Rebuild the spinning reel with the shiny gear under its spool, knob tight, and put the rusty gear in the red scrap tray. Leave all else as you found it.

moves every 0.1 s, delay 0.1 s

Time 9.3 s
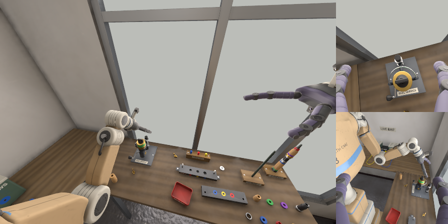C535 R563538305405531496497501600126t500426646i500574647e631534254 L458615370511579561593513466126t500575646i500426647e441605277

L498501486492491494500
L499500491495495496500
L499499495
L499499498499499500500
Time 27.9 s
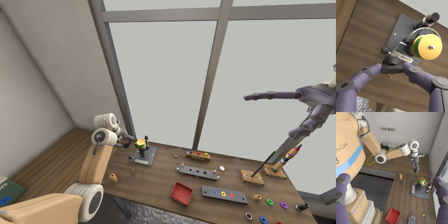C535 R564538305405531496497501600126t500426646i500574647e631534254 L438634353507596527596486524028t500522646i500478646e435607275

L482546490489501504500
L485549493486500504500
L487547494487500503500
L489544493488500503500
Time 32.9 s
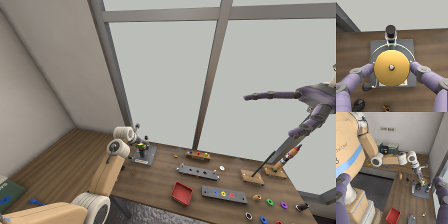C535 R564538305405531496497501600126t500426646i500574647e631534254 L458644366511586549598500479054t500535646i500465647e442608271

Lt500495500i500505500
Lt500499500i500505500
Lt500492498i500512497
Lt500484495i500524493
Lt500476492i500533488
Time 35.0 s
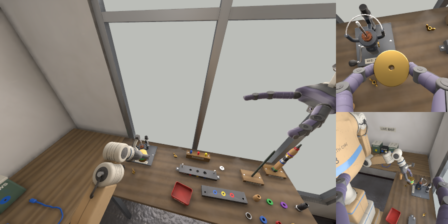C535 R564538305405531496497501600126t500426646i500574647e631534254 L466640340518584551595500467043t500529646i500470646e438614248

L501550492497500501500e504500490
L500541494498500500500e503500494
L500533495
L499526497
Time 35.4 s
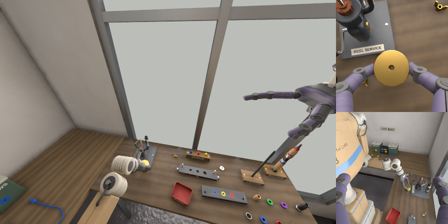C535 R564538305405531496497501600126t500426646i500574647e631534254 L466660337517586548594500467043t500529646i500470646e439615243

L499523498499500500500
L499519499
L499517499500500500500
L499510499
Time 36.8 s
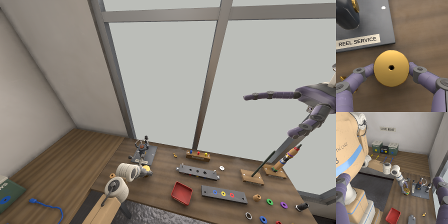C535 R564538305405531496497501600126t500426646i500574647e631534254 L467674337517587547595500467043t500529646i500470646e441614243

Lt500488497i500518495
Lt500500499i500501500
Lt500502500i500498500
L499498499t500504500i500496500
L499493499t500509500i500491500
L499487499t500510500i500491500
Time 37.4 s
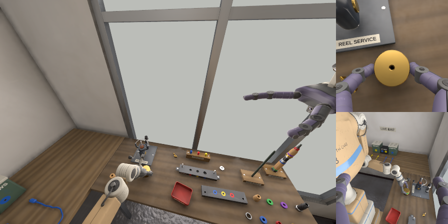C535 R564538305405531496497501600126t500426646i500574647e631534254 L467674337517587547595500467049t500533646i500467646e441614243

L499483499t500506500i500494500
L499483499i500498500
L499488500
hold
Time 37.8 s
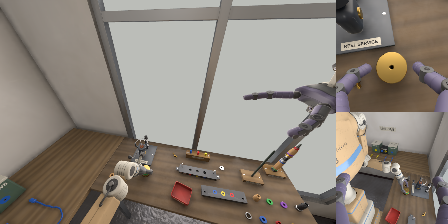C535 R564538305405531496497501600126t500426646i500574647e631534254 L467667337517587547594500467065t500541646i500460647e441614242

hold
hold
L499495499504498499500t500494500i500506500
L499492498508497498500t500488500i500512500
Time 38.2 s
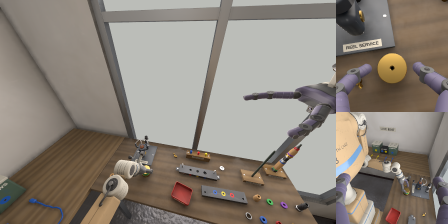C535 R564538305405531496497501600126t500426646i500574647e631534254 L467666337517586549595500468063t500540646i500461647e440614242

L499490497512496497500t500488500i500512500
L499488497515495496500t500488500i500512500
L499486497516495496500t500497499i500505499e493498477
L499485498517495495500t500490498i500515496
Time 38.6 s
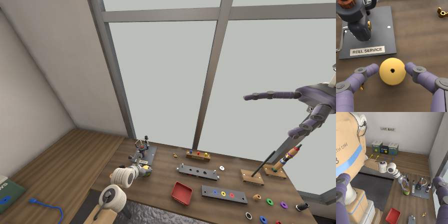C535 R564538305405531496497501600126t500426646i500574647e631534254 L467662337517576563596500474037t500527646i500473647e439614235

L496487501518495495500t500497500i500505499
L494489505518496495500t500490498i500514496
L490491511519496496500t500499501i500502501
L488492515519497497500t500502501i500496502
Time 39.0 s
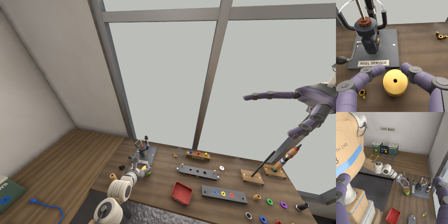C535 R564538305405531496497501600126t500426646i500574647e630534255 L465657339517557580598500480019t500519644i500484644e437613227

L487493517518498497500t500505502i500492503
L486493518519498497500
L486493518519498497500
L487493517518498497500
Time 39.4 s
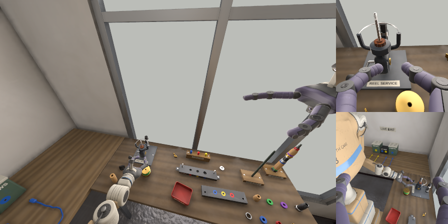C535 R564538305405531496497501600126t500426646i500574647e631534254 L460654346515534593599501483029t500523646i500478646e434613228

L488494517516498497500
L490495517514499497500
L494496520510499498500
L498498521506499499500
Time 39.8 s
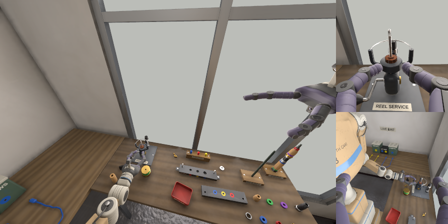C535 R564538305405531497497501600126t500426646i500574647e631534254 L456652355514511598599500486029t500523646i500477646e434615238

L502500522
L503501521
L503502517
L502502512
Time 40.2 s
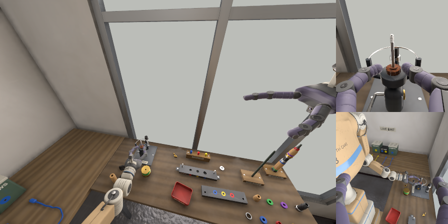C535 R564538305405531497497501600126t500426646i500574647e631534254 L457652363514509599599501486029t500523646i500477646e436615247

L501504506
L500505502
L499506499
L499504499
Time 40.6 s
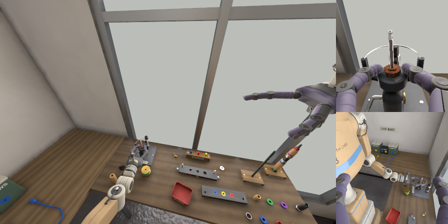C535 R564538305405531497497501600126t500426646i500574647e631534254 L457655365514509599599500486029t500523646i500477646e437614250

L499503499
hold
hold
L499503499t500495500i500505500
hold
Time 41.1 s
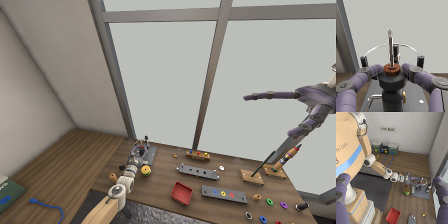C535 R564538305405531496497501600126t500426646i500574647e630534255 L458655366514508599599500486029t500523646i500477647e437614251

Lt500495500
Lt500494500i500506500
Lt500494500i500501500
Lt500496499
Lt500486494i500520492
Lt500475487i500537480
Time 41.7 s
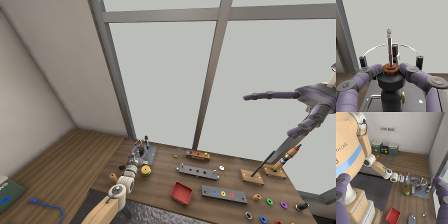C535 R563538305405531496497501600126t500426646i500574647e630534255 L458655366514508599599500486022t500518647i500479647e437614252

L497499498t500467480i500548468
L497494498t500468481i500546470
L497488498500500500500
L497481498t500469482
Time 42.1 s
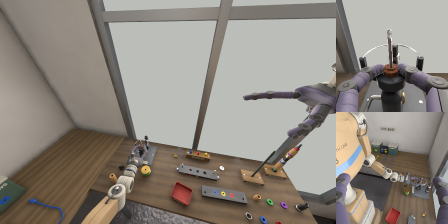C535 R563538305405531496497501600126t500426646i500574647e630534254 L458654365514509599599500486019t500516645i500481646e437614249

L497478499
L497479499
L497485499
L497491499
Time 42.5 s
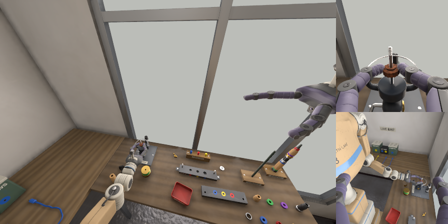C535 R564538304405531497497501600126t500426646i500574647e631534254 L458648365514509599599500486019t500516645i500481646e436615246

hold
hold
L497497499497500500500t500476488i500537480
L497498499494500501500t500491497i500514496
L497499499491500501500t500501500i500499500e496500500
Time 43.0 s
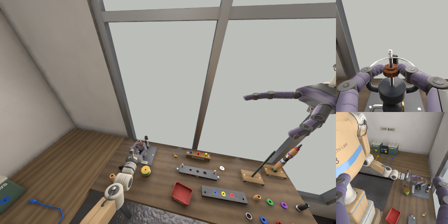C535 R564538304405531496497501600126t500426646i500574647e631534254 L458647365514512598599500486019t500516645i500481646e435615245

L498501499491499502500t500503500i500497500
L498501499494499501500t500503500i500496500
L499500499497500500500i500497500
Li500499500
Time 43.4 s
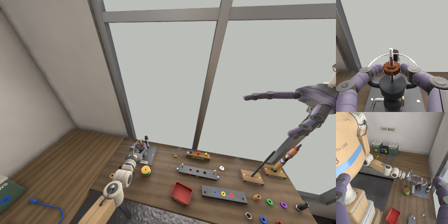C535 R564539305405531496497501600126t500426646i500574647e631534254 L458648366513522597599500486026t500521646i500478647e435615245

hold
L499499499
hold
Lt500495500i500505500
hold
Lt500499500i500505500
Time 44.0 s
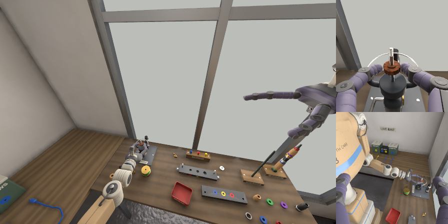C535 R564538305405531496497501600126t500426646i500574647e631534254 L458648365514523596599500486026t500520646i500478647e435615245

Lt500498499i500502499
Lt500490496i500514495
Lt500480492i500526488
Lt500475488i500533483
hold
L498494500
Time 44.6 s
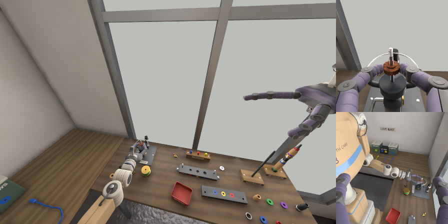C535 R564538305405531496497501600126t500426646i500574647e631534254 L458648365514523596599500486019t500517646i500482646e435615245

L498487500t500477489i500533483
L498479500
L498473500
L498470499
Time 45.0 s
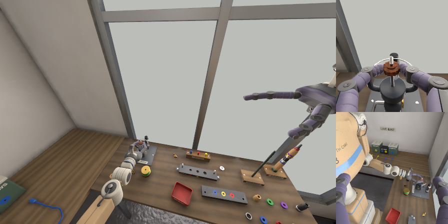C535 R564538305405531496497501600126t500426646i500574647e631534254 L458643365514523596599500486019t500517645i500482646e434615243

L498467498500500500500
L499472492498500500500
L500483482493500501500
L502493474488500502500e500500485
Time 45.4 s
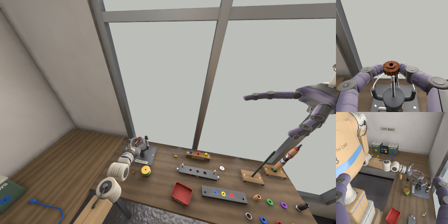C535 R564538305405531496497501600126t500426646i500574647e631534254 L458633363514526596599500486019t500517645i500482646e434615241

L502498467484500502500
L506503463483501503500
L515507463484504504500
L525512465486508506500
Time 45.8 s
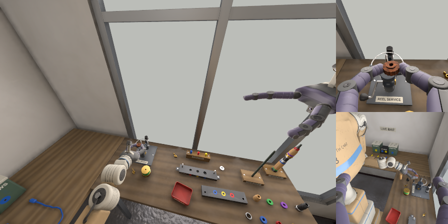C535 R564538305405531496497501600126t500426646i500574647e631534254 L460634350513546588599500485019t500517645i500482646e435614234

L534517469488512507500
L539520472490514506500
L541521472491515505500
L542521471491516505500e504500501
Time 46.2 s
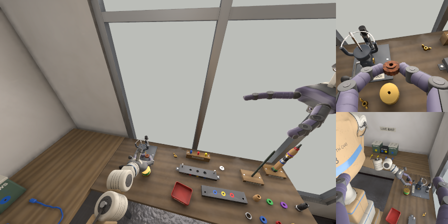C535 R564538305405531496497501600126t500426646i500574647e630534254 L475642337522561576595505468019t500517645i500482646e440613229

L541521472491517505500e502500503
L541521472492518504500
L542521472493518502500
L542521471494518502500
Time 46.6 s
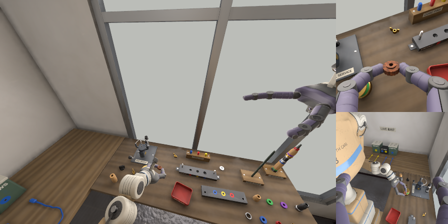C535 R563539305405531496497501600126t500426646i500574647e630534254 L492651326534571562584506446019t500517645i500482646e442613229

L541520472494518501500
L540520473495518500500
L539519474495518499500e503502513
L532515478496515499500e500503515
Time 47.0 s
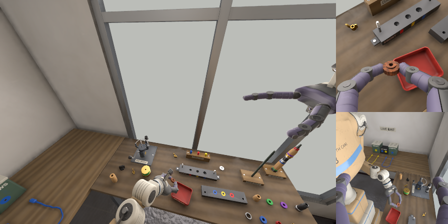C535 R563539305405531497497501600126t500426646i500574647e630534255 L512661313548576544565502424019t500517645i500482646e445613231

L524512483497511499500
L515507489499507499500
hold
L500499498
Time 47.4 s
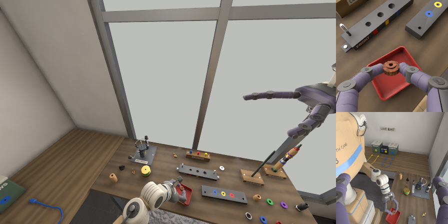C535 R563538305405531496497501600126t500426646i500574647e630534254 L519665308553577536556500417019t500517645i500482646e445613234

hold
hold
L503506500498500502500
L508514500496501505500e506500518
L509517500496501505500e504500523
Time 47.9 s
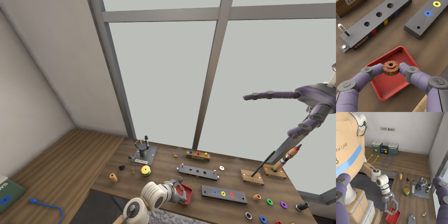C535 R563538305405531496497501600126t500426646i500574647e630534255 L520667308552578535556500417019t500517645i500482646e447613237

L505517500497500504500e502500518
L502516499
L500514499
L499512498
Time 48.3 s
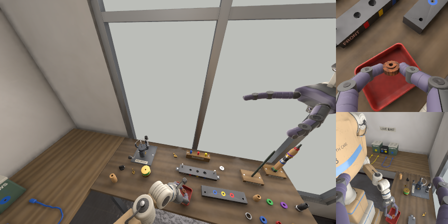C535 R563538305405531496497501600126t500426646i500574647e630534254 L523674308548582532556499417019t500517645i500482646e447613241

L499510499500500500500
L499506499
hold
hold
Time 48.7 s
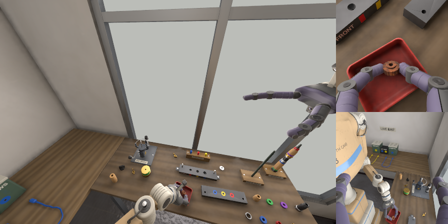C535 R563538305405531497497501600126t500426646i500574647e630534254 L523679308548582532556499417019t500517645i500482646e448613242

hold
Lt500488495i500518493
L499498500t500499500i500501500
Lt500502500i500498500
L499496500t500504500i500496500
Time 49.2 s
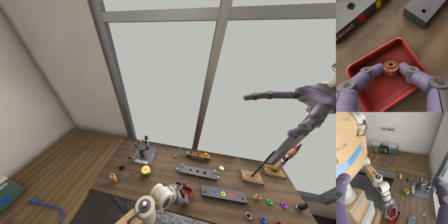C535 R563538305405531496497501600126t500426646i500574647e630534254 L523678308548582532556499417023t500519646i500480647e448613242

L499487499t500504500i500497500
L498475499
L494464500501497500500t500503500
L488461501502494500500i500499500
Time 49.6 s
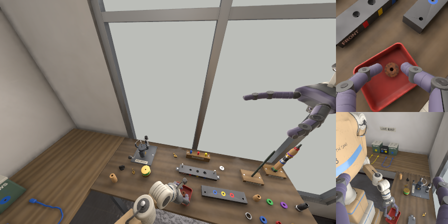C535 R563538305405531496497501600126t500426646i500574647e630534254 L522672308548582532556500417029t500522646i500477647e448613241

L479471503504490499500t500502500i500499500
L472483504506486497500
L468491506507484497500i500499500e476502490
L467492506507484496500e478500489
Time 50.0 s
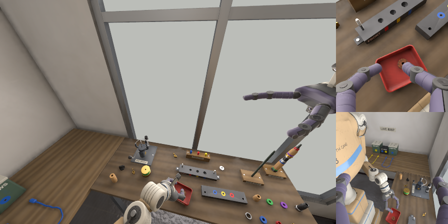C535 R563538305405531496497501600126t500426646i500574647e630534254 L513661310544578544569503428032t500524646i500476647e441614236

L467493506507484496500e482499486
L468493506508484495500e486498484
L467493506508484494500
L468493506508485494500
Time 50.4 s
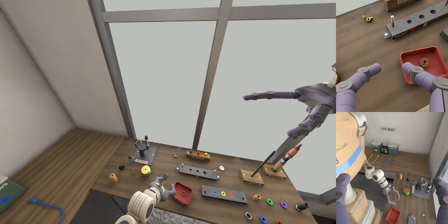C535 R563538305405531496497501600126t500426646i500574647e630534255 L499658314536569563585504447032t500524646i500476647e432613229

L469493505508486494500
L473493505508488494500
L478495504506491495500
L483497503505493496500
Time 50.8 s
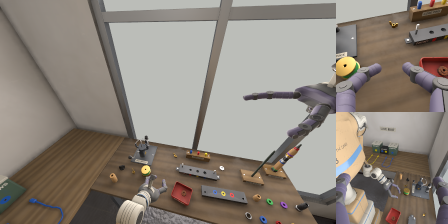C535 R564538305405531496497501600126t500426646i500574647e630534255 L488656316530560575593501462032t500524646i500476647e427612223

L491497501
hold
hold
hold
hold
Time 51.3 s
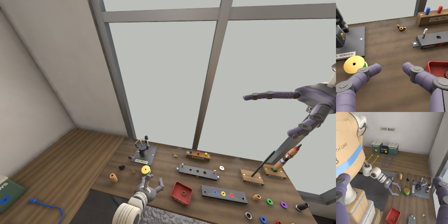C535 R564538305405531496497501600126t500426646i500574647e630534255 L486655317528557577594500465032t500524646i500476647e426611222

B500500499
B501499495
B502498488
B503497479
B504496470
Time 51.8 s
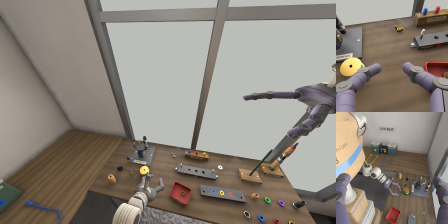C535 R564538305405531496497501600126t500426646i500574647e630534255 L486655317528557577594500465032t500524646i500476647e427611221

B505495461
B506494452
B507492446
B509491438
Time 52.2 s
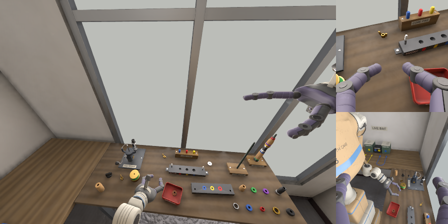C535 R564538305405531497497501600126t500426646i500574647e630534257 L486655317528557577594500465032t500524646i500476647e426611220

B509490432
B510490427
B510488421
B511488419
